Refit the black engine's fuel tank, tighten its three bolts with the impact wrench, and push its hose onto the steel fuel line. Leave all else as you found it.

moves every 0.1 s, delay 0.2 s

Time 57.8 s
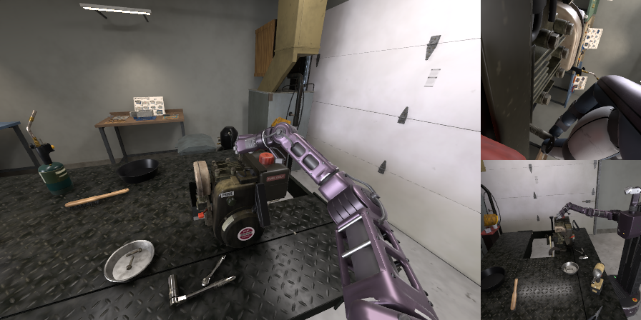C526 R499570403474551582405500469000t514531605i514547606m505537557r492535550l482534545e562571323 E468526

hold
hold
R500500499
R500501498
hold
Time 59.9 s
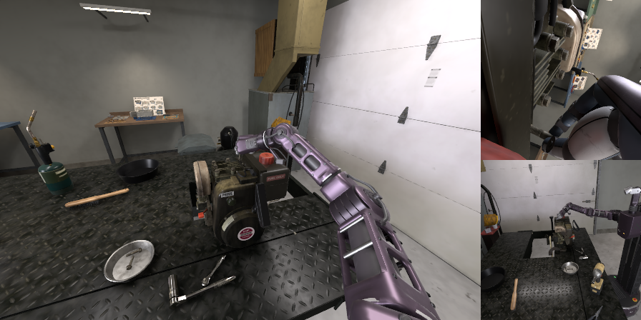C526 R500569401474551582405500469000t514532604i514546606m505538553r492536547l482535543e566571321 E468526

R514499472t502511496i499487494
R512501475t503514495i502485494
R510501481t502512496i502488496
R507501490t502510497i501490497
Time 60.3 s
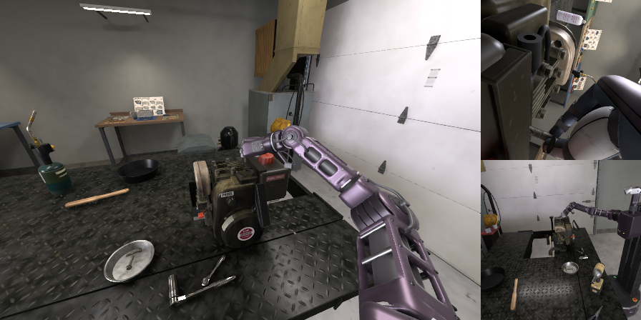C526 R505569392474551582405500470000t514531605i514546605m505538552r492537547l482535543e574571316 E468526

R505501496
R503501499
hold
hold
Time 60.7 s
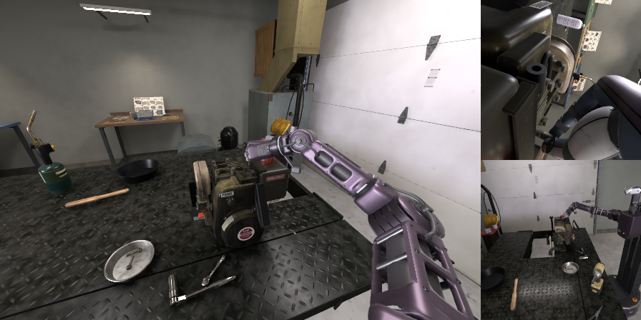C526 R508570388474551582405500469000t514531605i513546606m505538552r492537547l482535543e579570313 E468526

R500499499
hold
hold
hold
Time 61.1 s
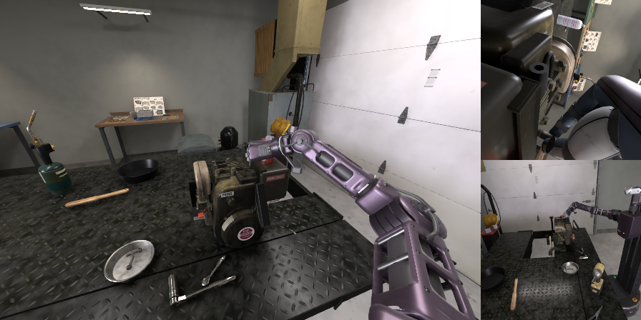C526 R509570388474551582405500469000t514532605i513546606m505538552r492537547l482535543e579570312 E468526

R500499500
R501499500
R501500500
R502500499t499509497i502489496
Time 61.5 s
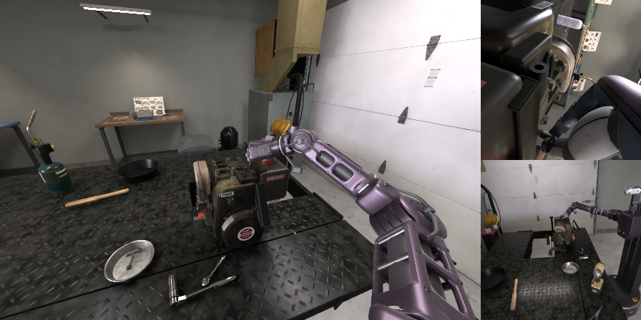C526 R509570388474551582405500469000t515532605i513547606m505538552r492537547l482535543e579570312 E468526

hold
hold
hold
R496495498
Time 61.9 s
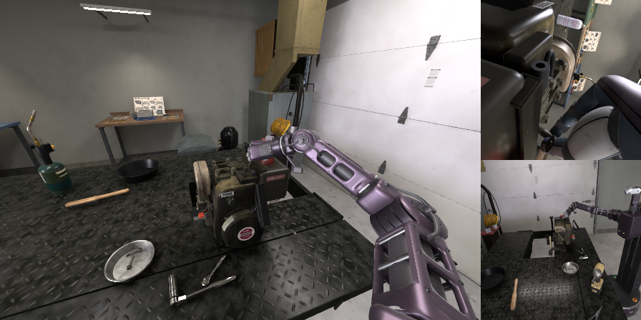C526 R510570388474551582405500469000t515532605i513547606m505538552r492537547l482535543e580570312 E468526

R492489496
R489481493t498509497i502488495
R488475490
R490475490t500510497i502489496
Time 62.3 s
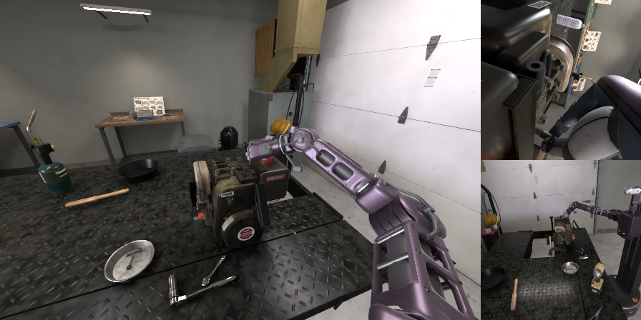C526 R509568387474551582405500469000t514532605i514546606m505538552r492537547l482535543e579570313 E468526

R492480491i502490496
R495488495
hold
hold
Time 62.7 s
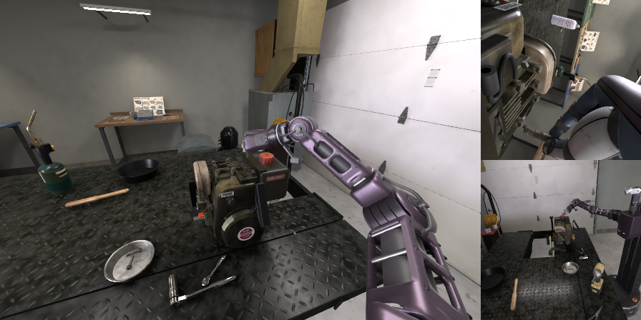C526 R505560384474551582405500469000t513531605i514546606m505538552r492537547l482535543e576568315 E468526

hold
hold
Rt502511496
hold
R499500499
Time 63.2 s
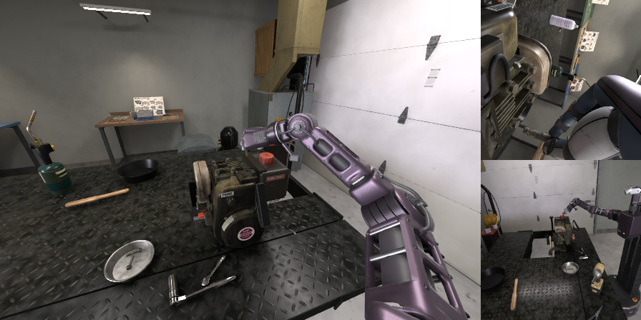C526 R505559384474551582405500469000t513531605i514546605m505538552r492537547l482535543e576568315 E468526

hold
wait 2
R500498498
R500492499e501491499
R500483499e501482500
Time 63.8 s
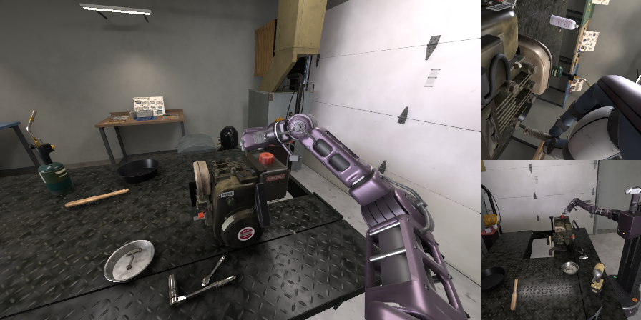C526 R505559384474551582405500469000t513531605i514546605m505538552r492537547l482535543e576568315 E468526

R499475499e500475500
R499470498t503510497e499473501
R499469498e499472501
R499471498e499473500
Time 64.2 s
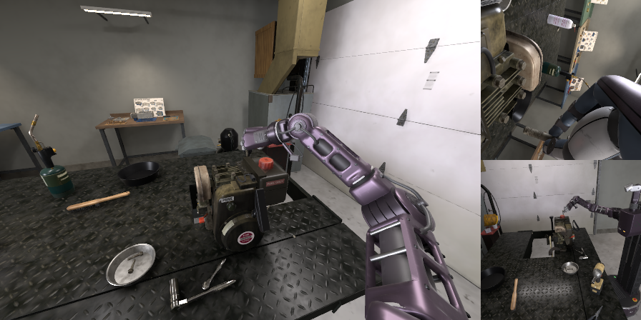C526 R505558384474551582405500469000t513531605i514546605m505538552r492537547l482535543e576568315 E468526

R499473499e500474500
R499474499e500474500
R499477499e502475499
R499485498e503481498
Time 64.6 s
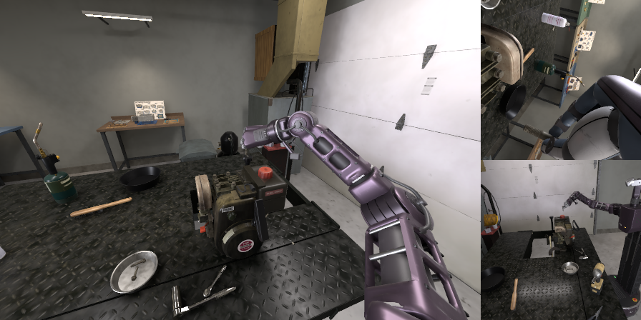C526 R505557384474551582405500469000t514531605i514546605m505538552r492537547l482535543e575568315 E468526

hold
hold
hold
hold
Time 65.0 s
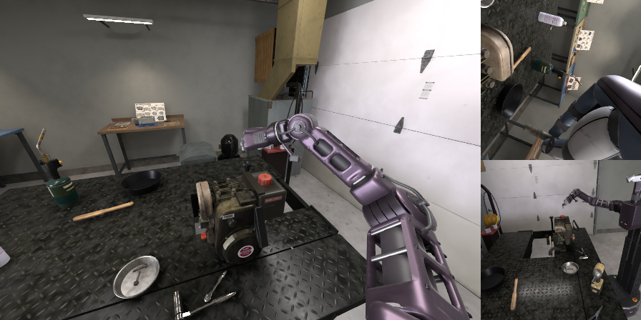C526 R505559384474551582405500469000t514531605i514546605m505538552r492537547l482535543e576567315 E468526

R499498499
hold
B501505499
B504515496
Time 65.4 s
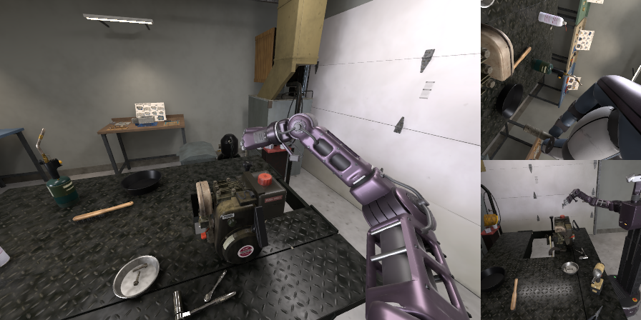C526 R505558384474551582405500469000t514531605i514546605m505538552r492537547l482535543e576567315 E468526

B507529493
B510542491
R493498497500500499500 B512551489
B513558488
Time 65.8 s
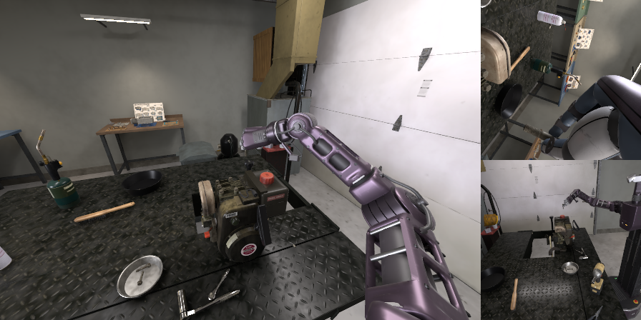C526 R504558384473551582405500469000t514531605i514546605m505538552r492537547l482535543e574567314 E468526

B514562487
B515562486
B515560486
B513555488
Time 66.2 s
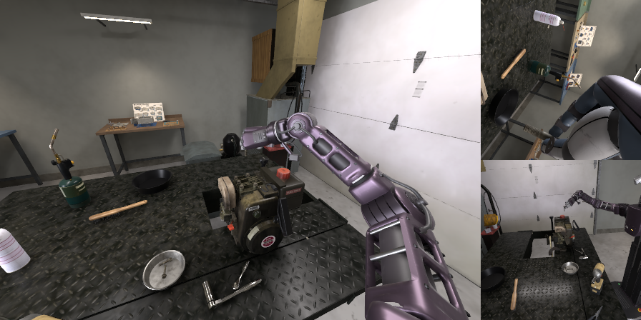C526 R504558384474551582405500469000t514531605i514546605m505538552r492537547l482535543e579567317 E468526

B510546490
R502500499 B508536492
B506524495
B503511498
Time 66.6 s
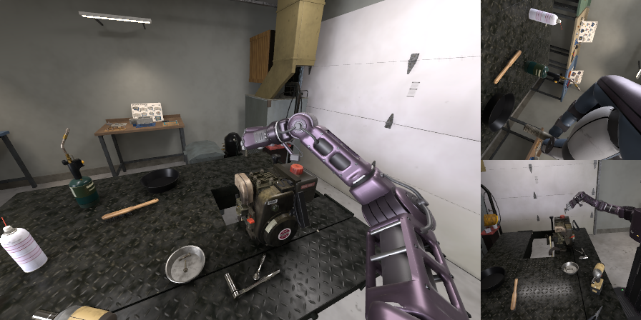C526 R505558384474551582405501469000t514531605i514546605m505538552r492537547l482535543e578567315 E468526

hold
hold
hold
hold
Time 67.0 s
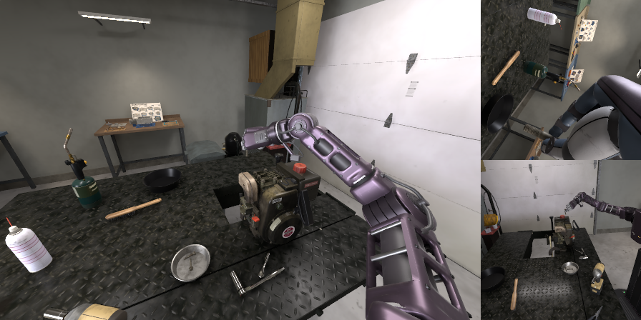C526 R505559384474551582405500469000t514531605i514546605m505538552r492537547l482535543e576567315 E468526

hold
hold
hold
hold
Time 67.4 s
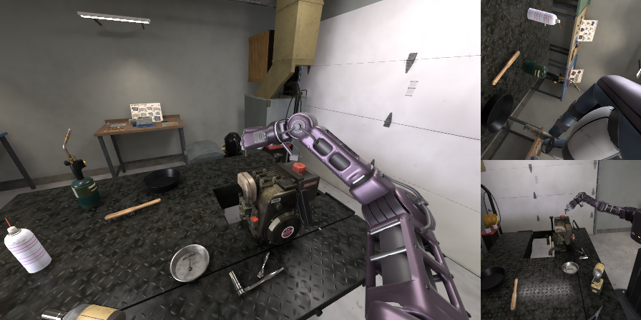C526 R505558384474551582405500469000t514531605i514546605m505538552r492537547l482535543e576567315 E468526

R492505496502499497500
R484511493505498494500
R473519490508497490500t501511496
R468525489510497487500
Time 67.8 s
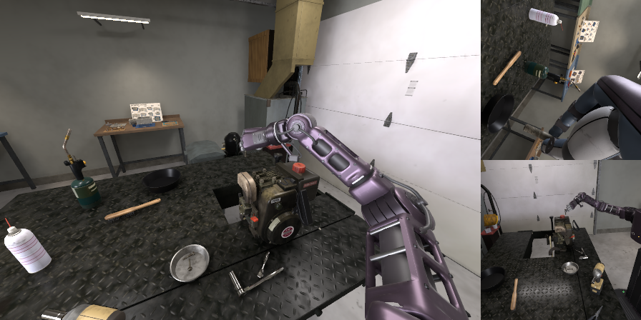C526 R503560384474551582405503469000t514531605i514546605m505538552r492537547l482535543e576567315 E468526

R464530488511496485500
R463532487512495484500
R463531487512494484500
R466531488511493483500
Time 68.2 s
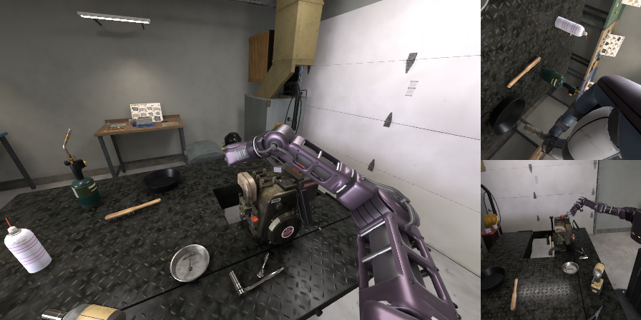C526 R490571379479542588410526466000t514531605i514546605m505538552r492537547l482535543e570570318 E468526

R469531490511493483500
R471531490511492483500
R473529491510492483500
R475529491510492483500
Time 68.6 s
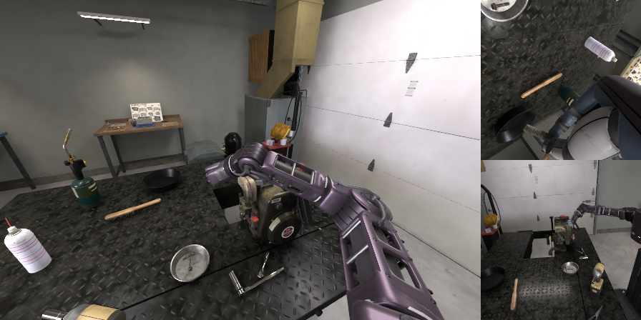C526 R479581376479534592420548464000t514531605i514546605m505538552r492537547l482535543e564573322 E468526

R478528492509492483500
R480528493509491484500e483505505
R482527493508490484500
R483526494508490483500
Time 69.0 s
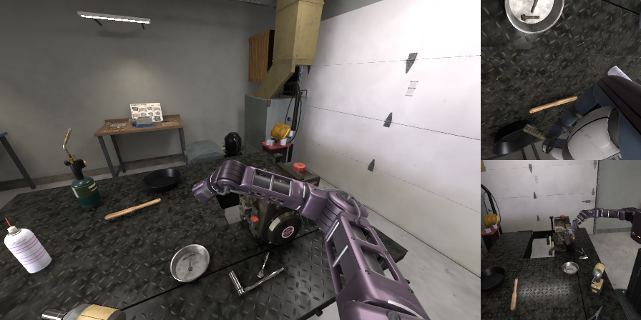C526 R469594373475526593440571464000t514531605i514546605m505538552r492537547l482535543e554577325 E468526

R484526494508489483500
R486525494507489483500
R487524494507489484500
R489523494507489484500
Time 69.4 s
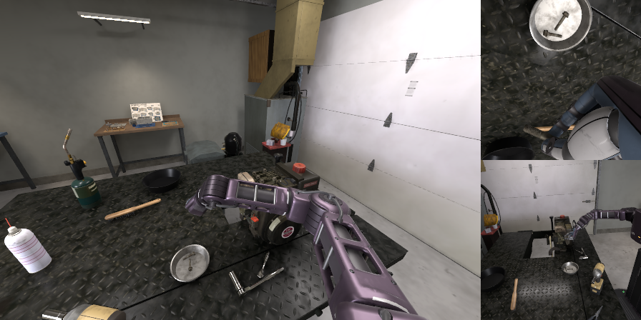C526 R463603372468523592459584465000t514531605i514546605m505538552r492537547l482535543e549578326 E468526

R490521495506488484500
R492519496506488484500
R493517496506488484500
R494517496506488484500
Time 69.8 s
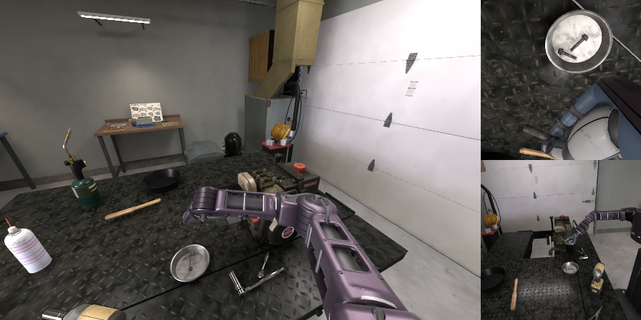C526 R459612370459523588484593468000t514531605i514546605m505538552r492537547l482535543e543580327 E468526

R495515496505487484500e489496502
R495514496505487484500
R496512497505487484500
R495512496506487484500
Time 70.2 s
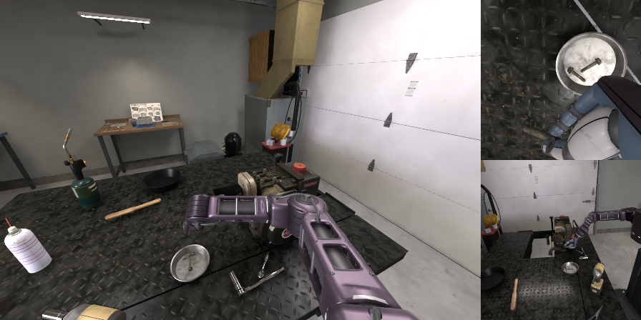C526 R456619369449527582512596476000t514531604i514546605m505538552r492537547l482535543e537579328 E468526

R496512497505487484500
R496513496505487484500
R496514497505487485500
R496515497505487485500
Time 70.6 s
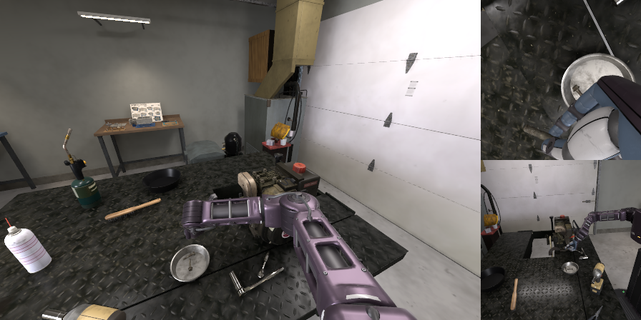C526 R454624368442532575533593486000t514531604i514546605m505538552r492537547l482535543e534579328 E468526

R496516496504486485500
R496516496504486484500
R496517495504486485500
R497517496504486485500
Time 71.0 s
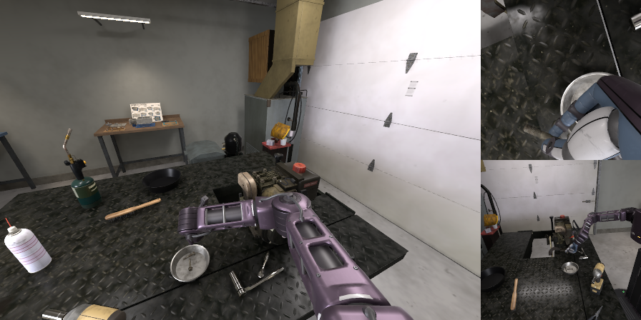C526 R453630367437540567552585499000t514531604i514546605m505538552r492537547l482535543e530579328 E468526

R497517495503485485500
R496516496503485485500
R496516495503485485500
R496516495503485485500
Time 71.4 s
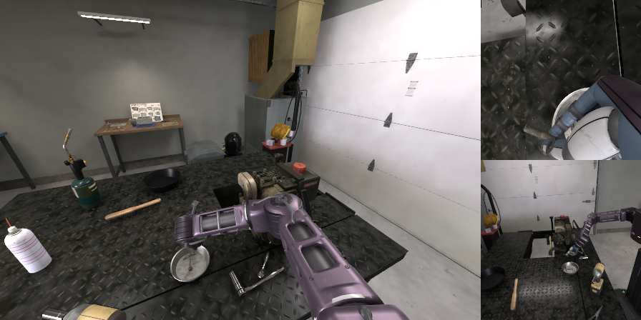C526 R451638365434551555568571517000t514531604i514546605m505538552r492537547l482535543e525580328 E468526

R497515495503485485500
R497514496503485486500
R497514496503485486500e486498499
R496514495502485486500e487498498
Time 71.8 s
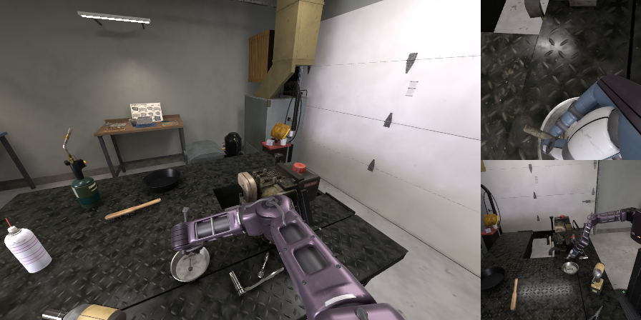C526 R450644364435561545575558532000t514531604i514546605m505538552r492537547l482535543e522581327 E468526

R496513495502485486500
R496513495502485486500
R496513495503485486500
R495512495503484486500
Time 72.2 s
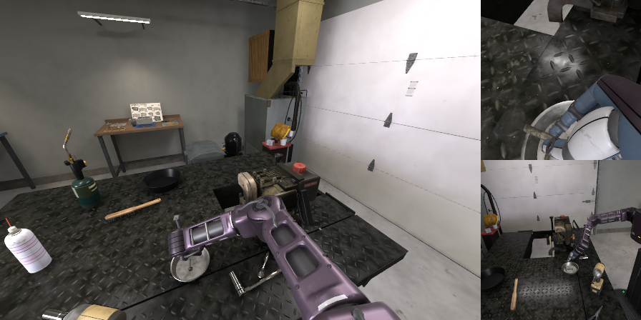C526 R449650362439571534577542549000t514531604i514546605m505538552r492537547l482535543e517581326 E468526

R495511494502484486500
R495511495502484486500
R494511494502484486500
R493510494503484486500
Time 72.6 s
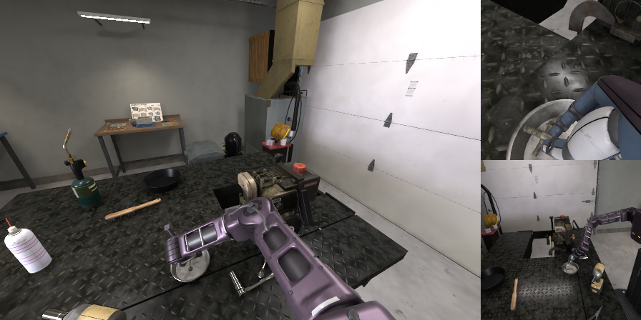C526 R448655360447581525571526566000t514531604i514546605m505538552r492537547l482535543e512582325 E468526

R493510494503484487500
R493509494503484487500
R493509494502485487500
R492509494502485487500
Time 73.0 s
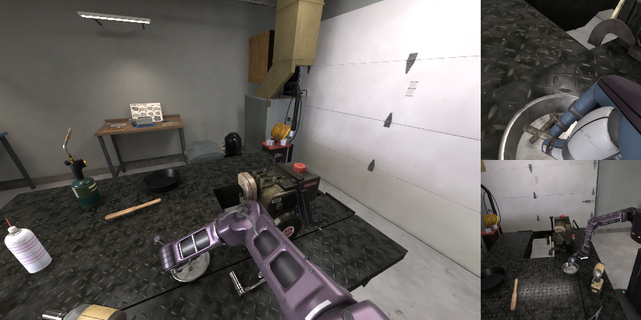C526 R446660358458589517558512580000t514531604i514546605m505538552r492537547l482535543e507583323 E468526

R494507495502488490500
R495505496502490492500
R498502497
hold
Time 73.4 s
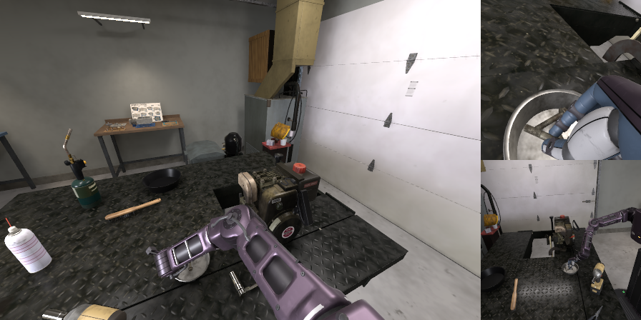C526 R444664357470595513543501591000t514531605i514546605m505538552r492537547l482535543e501584321 E468526

hold
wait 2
R500506497500502500500t501508498i501492497m500500501
R501512495500504500500t501507498i501493498r500499501
R502516494500505500500t500506498i500494498m500499502l500499501
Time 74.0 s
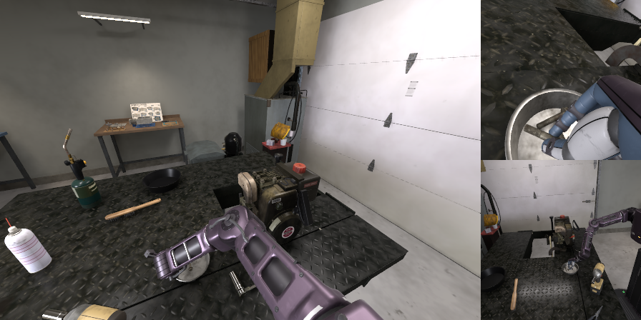C526 R443664356472595513541500591000t514531604i514546605m505538552r492537547l482535543e501584320 E468526

R502514495500505500500m500499502r500499502
R501512497t501505499i501494498m500499503l501499502
R500508498r500499502
R500505499i501495498
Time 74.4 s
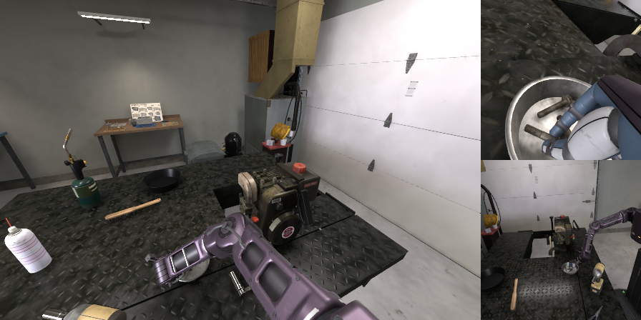C526 R444670355472595514546500589000t514531605i514546606m506537554r492535548l481534544e499588318 E468526

Rm500500501l500500501
Rt500506498
hold
hold
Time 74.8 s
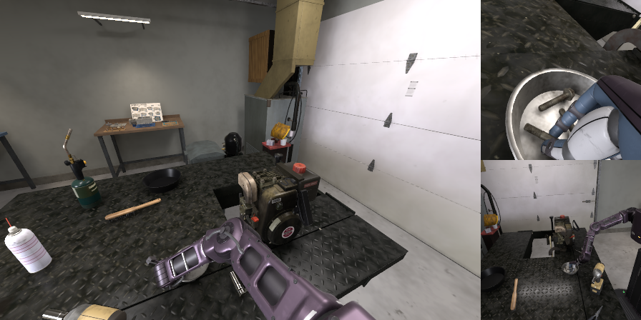C526 R444672355472595514547500588000t514530605i514546605m505537556r492535550l482534545e498590317 E468526

Rt500503499i500497499
Rt500500501i500499500
Rt500497500i500502500
Rt500495500i500504500
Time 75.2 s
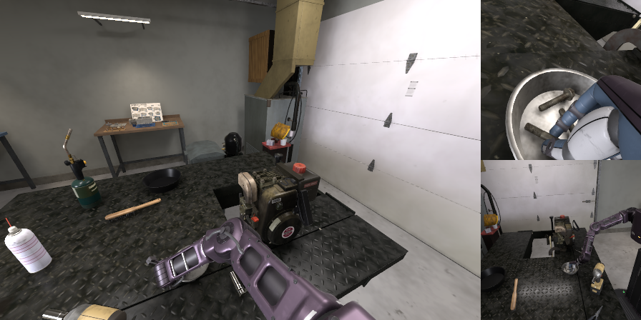C526 R444672355472595514547500588000t514530605i514546605m506537557r492535550l482534546e498590317 E468526

Rt500493499i500507499m500500501r500500501l500500501
Rt499493500i499506500m500500502r500500503
Rt499495499m500501503l500500501
Rt499499499r499500503l500500501
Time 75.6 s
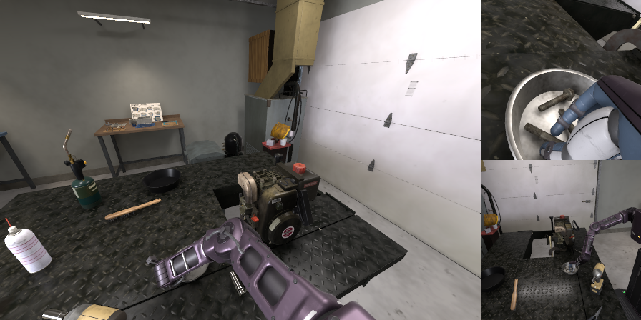C526 R444672355472595514547500588005t514526605i514550605m506537557r492535550l482534546e498590317 E468526

Rt499500500m500500502l500500501
Rt500502500r500500502l500500501
Rm500500501l500500501
Rt500501500m500500501l500500501
Rm500500501r500499501l500500501
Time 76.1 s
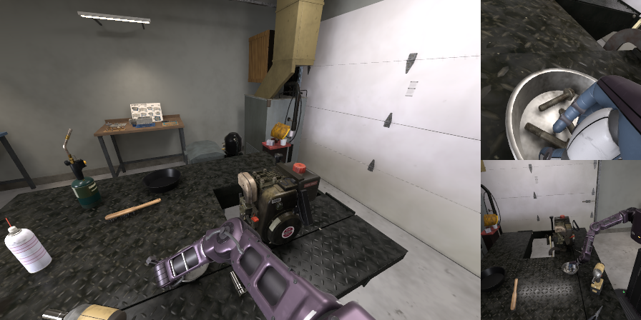C526 R444672355472595514547500588009t513524604i513554605m506537561r492534555l482534548e498590317 E468526

R500497498l501499502
R500487498m500500501
R500475499
R503464501500500499500
R507457503500499498500
R514451506500498497500
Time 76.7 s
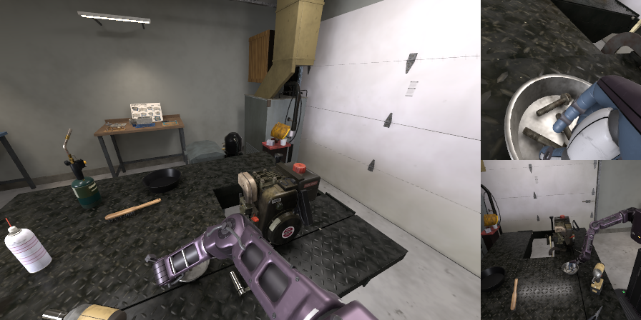C526 R444668355472595514547500588009t513524604i513554605m506537562r492533556l482533550e499587319 E468526

R520448509499497497500
R524445512499496496500
R526446512499496496500
R526446512499496495500e531459506
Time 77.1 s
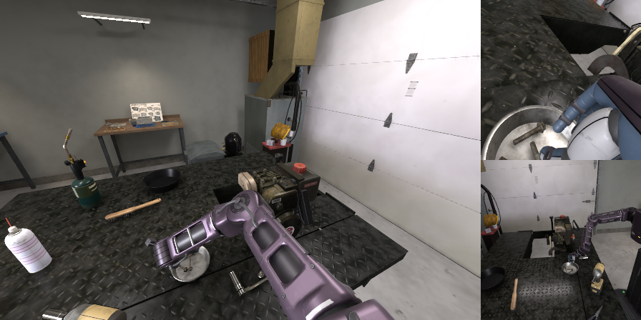C526 R450647358475596513544499590009t513524604i513554605m506537562r492533556l482533550e510570326 E468526

R527447513499496495500e529457502
R529447514499496495500e530458499
R530449514499496495500
R532451515499496495500
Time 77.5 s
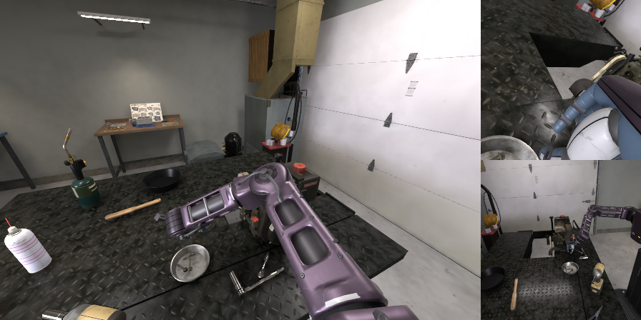C526 R459629363480597511540498592009t513524604i513554605m506537562r492533556l482533550e519557328 E468526

R533452516499495494500
R535453518499495494500
R537455518500495494500
R539458519500495493500
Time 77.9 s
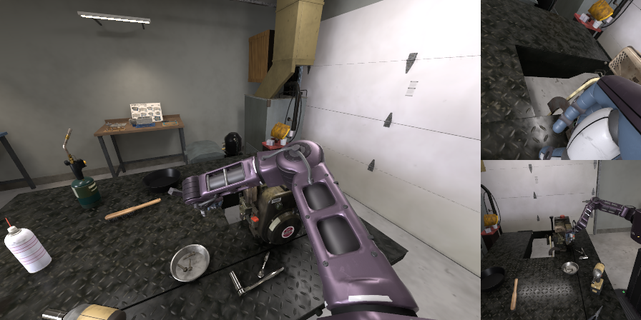C526 R473608370486599509533496594009t513524604i513554605m506537562r492533556l482533550e535543325 E468526

R541462520500493491500
R543466522501492489500
R545470522502490488500
R547474523501491489500
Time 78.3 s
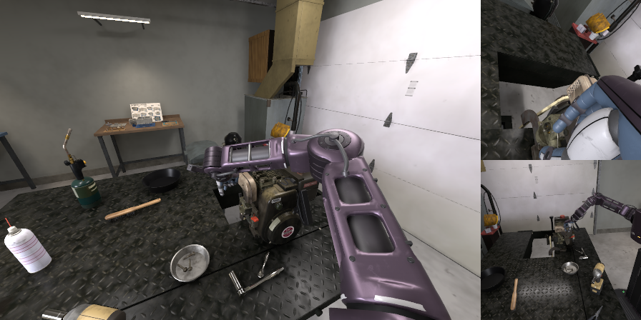C526 R487594377494600508526494596009t513524604i513554605m506537562r492533556l482533550e545539323 E468526

R549478524500493490500
R551484525499494491500
R552489525499495491500
R553494525499495491500
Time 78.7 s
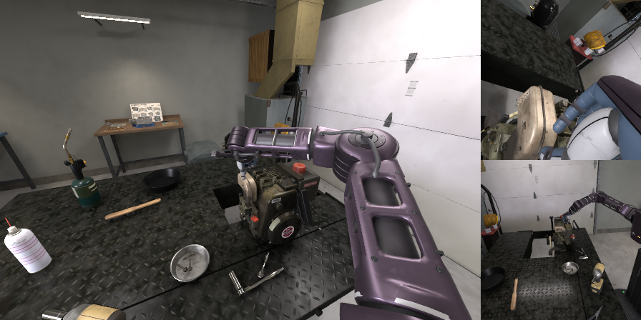C526 R505584386507599509514490599009t513524604i513554605m506537562r492533556l482533550e555538320 E468526

R553497525499496491500
R553502525498496492500
R550505525498496492500
R541513522499497494500
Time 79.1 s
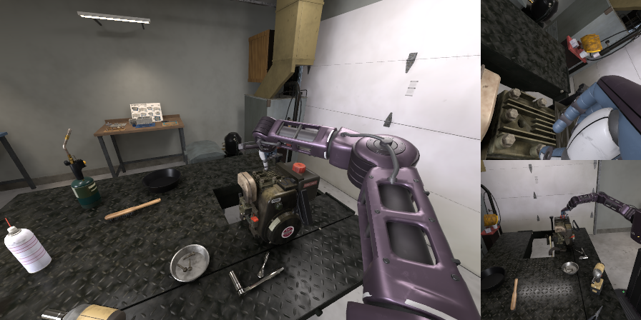C526 R526581397518598508506491599009t513524604i513554605m506537562r492533556l482533550e562541318 E468526

R530519518500498495500e501518505
R517524512
R510525508
R505524505
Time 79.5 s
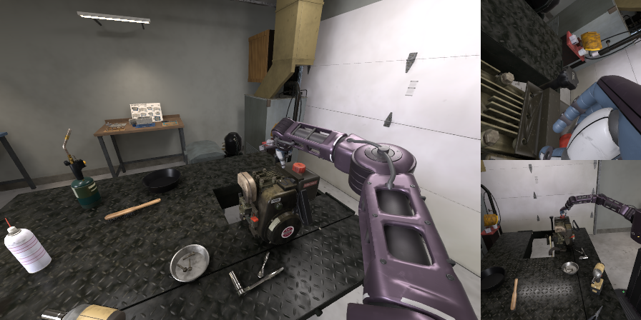C526 R543586406525597506502493600009t513524604i513554605m506537562r492533556l482533550e563546319 E468526

R503521503
R501513501
R500505500500500500500
hold
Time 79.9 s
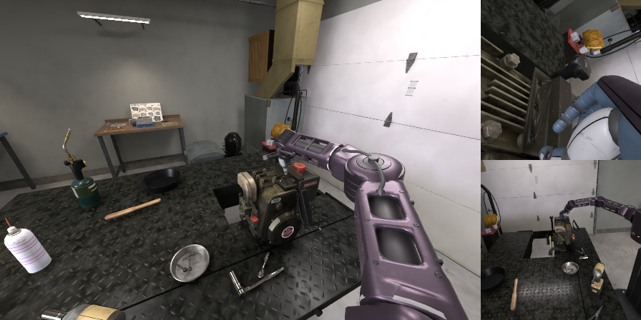C526 R546595409526596507501493600009t513524604i513554605m506537562r492533556l482533550e563551321 E468526

hold
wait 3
R499498498
hold
hold
